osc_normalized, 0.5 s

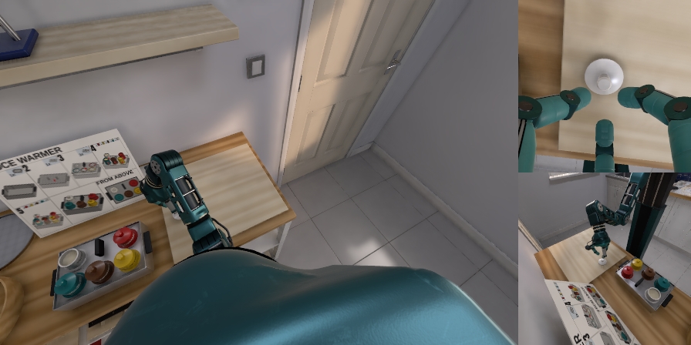R 517 114 964, 0 0 -100, -34 -94 0, 31, tips 0 -24 152, 20 12 152, -20 12 152. Base. Camera 95 -32 1606, 52 -26 -82, -45 -89 0

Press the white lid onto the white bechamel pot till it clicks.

[0.001, 0.008, -0.191, 0.013, -0.006, -0.014, 0.59, 0.000, 0.000, 0.000, 0.000, 0.000, 0.000, 0.000, 0.000, 0.000, 0.000, 0.000, 0.000]
